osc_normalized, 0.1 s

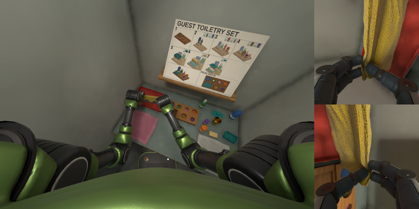R 574 -65 957, 78 -16 -61, 59 -12 80, 0, tips 0 -6 141, 12 11 145, -12 11 146. L 615 127 957, 78 -16 -61, -60 12 -79, 2, tips 0 7 141, 12 -13 146, -12 -11 146. Base. Head 0 60. Camera 100 0 1709, 50 0 -87, 0 -100 0

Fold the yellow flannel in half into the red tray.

[0.068, 0.016, -0.009, -0.003, -0.025, -0.044, 1.00, 0.000, 0.000, 0.000, 0.000, 0.000, 0.000, 0.000, 0.000, 0.000, 0.092, 0.011, -0.008, -0.010, -0.019, -0.045, 1.00, 0.000, 0.000, 0.000, 0.000, 0.000, 0.000, 0.000, 0.000, 0.000, 0.000, 0.000, 0.000, 0.000, 0.000]
